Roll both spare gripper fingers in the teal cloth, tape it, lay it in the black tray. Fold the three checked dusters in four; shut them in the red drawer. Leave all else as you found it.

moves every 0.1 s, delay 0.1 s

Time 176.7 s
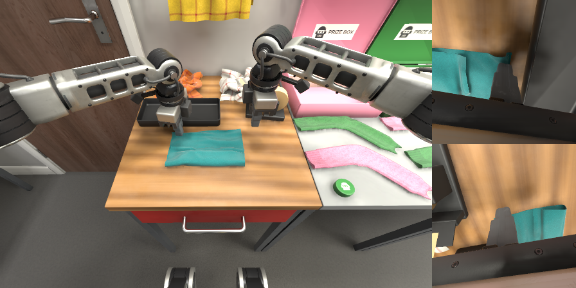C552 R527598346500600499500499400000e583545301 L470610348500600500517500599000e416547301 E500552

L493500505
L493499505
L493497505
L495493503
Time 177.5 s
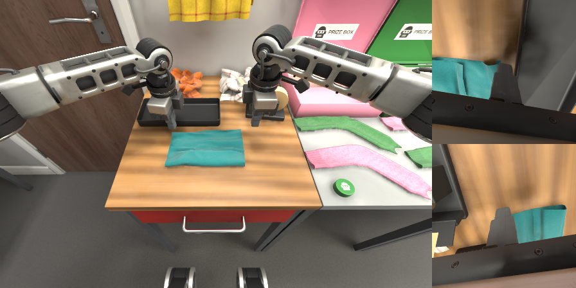C552 R527598346500600499500499400000e583545301 L466605351500600500517500599000e414545301 E500552

L498486500
L499492500
hold
hold
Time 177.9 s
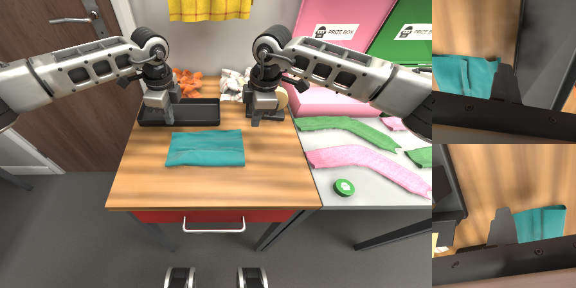C552 R527598346500600499500499400000e583545301 L465601351500600500517500599000e413542301 E500552

hold
R491503501500500500522 L505502496500497500524
R482505502 L511503493500494500500
R478506502501500500500 L514504492500492500500
R479506503 L514504492500492500500
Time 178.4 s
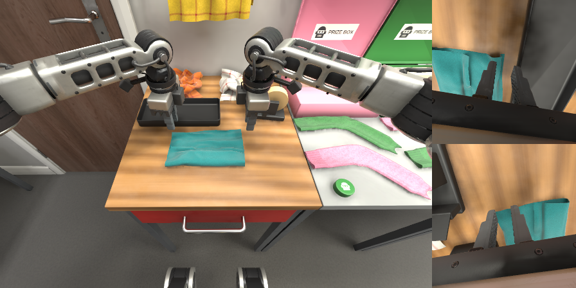C552 R522599346501600499500499400022e579546302 L468602349500600500511500599024e414543301 E500552

R480506503 L513504493500493500500
R481507502 L511505494500493500500
R484508501 L510506495e505500502
R488509501 L508507496
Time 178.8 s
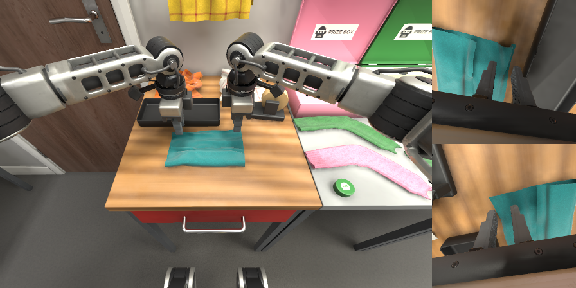C552 R513603347500600500500500400022e572547304 L473604346500600500500500600024e416545301 E500552

R491510501 L506507498500500500500
R494511501 L503509498
R496510500 L502508499
R498509500 L501508500
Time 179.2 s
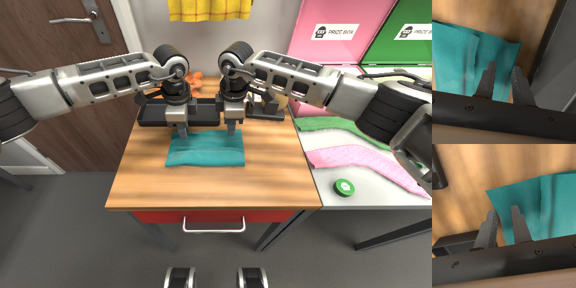C552 R510607348500600500500500400022e568549304 L475607345500600500500500600024e418545302 E500552

R499508500 L501508500
R500507500 L501507500
R500504500 L500504500
hold
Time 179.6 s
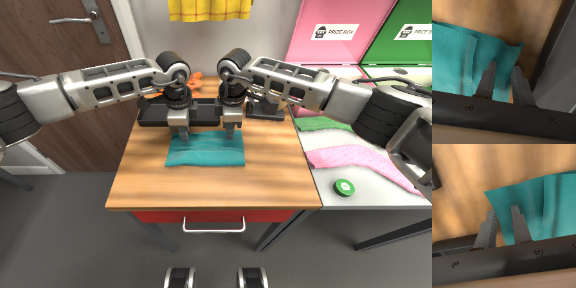C552 R509610347500600500500500400022e567550304 L476610345500600500500500600024e418547302 E500552

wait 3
R500501500 L500502500
R500502500
R500502500
R500502500 L500503500
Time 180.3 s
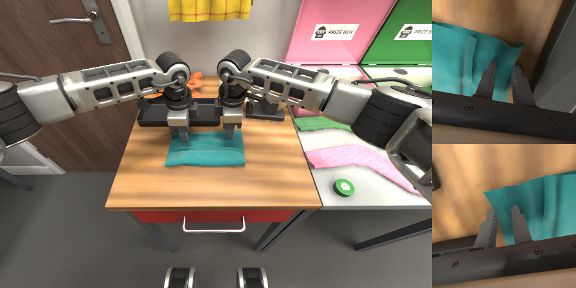C552 R509611348500600500500500400022e566551304 L476610345500600500500500600024e418547302 E500552

R500503500
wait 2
R500503500500500500490 L500503500500500500490
R500503500500500500490 L500503500500500500490
R500503500500500500493 L500503499499500500493
R500502500500500500494 L500503499499500500493
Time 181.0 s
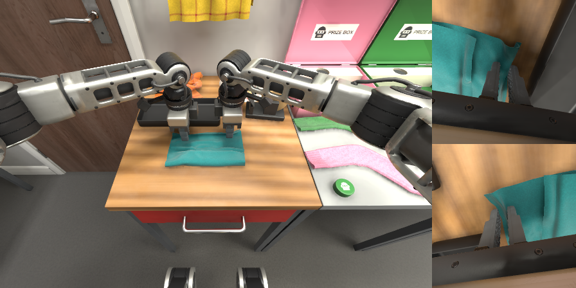C552 R509611348500600500500500400012e566551304 L476610345500600501500499600014e418547302 E500552

hold
R501503501
L499503499
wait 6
L499504500
hold
hold
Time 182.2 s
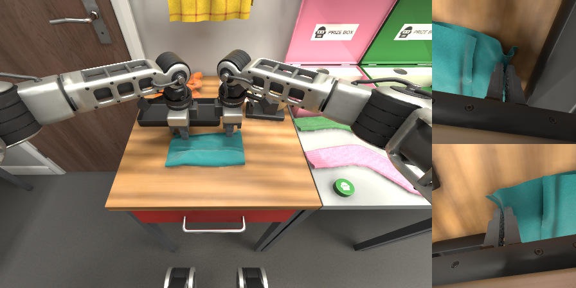C552 R509611348500600500500500400004e566551304 L476610345500600500500500600005e418547302 E500552

L499503499
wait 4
R501502500
hold
R501503501500500500495
hold
L499503500500500501495
hold
hold
L499503500499500500500
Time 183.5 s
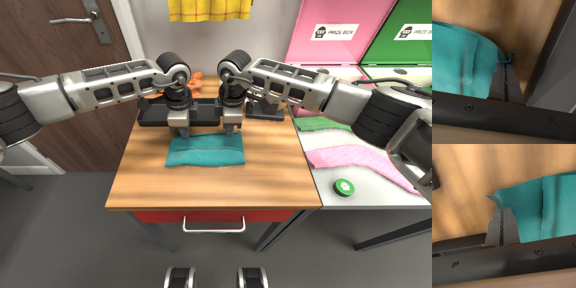C552 R509611348500600501501501400002e567551304 L476610345500600501500499600002e418547302 E500552

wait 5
R501504500
R501503500
hold
hold
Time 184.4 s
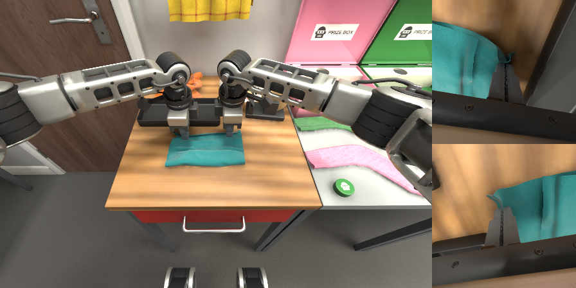C552 R509611348500600501501501400002e567551304 L476610345500600500500500600002e418547302 E500552

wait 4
R501499500 L499500500
R501495499499500500500 L499496499
R502492499 L499493499500499500500
R502490498 L500492498
R501490497 L500492498
